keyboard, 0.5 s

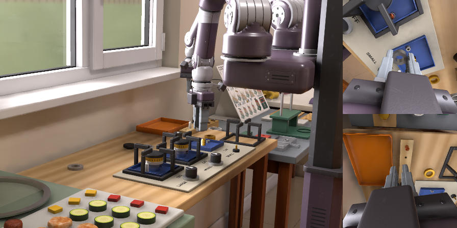R 95 373 2147, 0 100 -1, 96 0 -27, 12. L 113 418 1811, 0 100 -2, -41 2 91, 30. Base. Camera 514, 1 21 98, 100 -3 0

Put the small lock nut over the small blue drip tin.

L> d18 f35 w56 x10
